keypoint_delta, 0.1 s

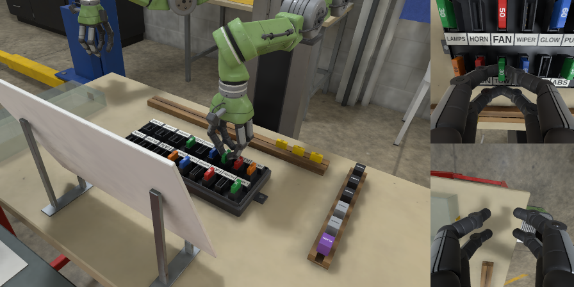R -383 413 1081, 0 100 0, 39 0 92, 32, tips 18 -24 146, 18 24 146, -18 24 146, -18 -24 146. L 53 465 609, 3 100 -2, -83 3 56, 1, tips 18 7 145, 18 -10 146, -18 -5 145, -18 4 145. Base. Camera 530, 2 59 80, 100 -4 0

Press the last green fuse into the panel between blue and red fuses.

R500500500498500495502500503t500500500i500500500m500500500r500500500 L501509500503501499496501504t500464472i500551452m500547453r500452452 B500500500
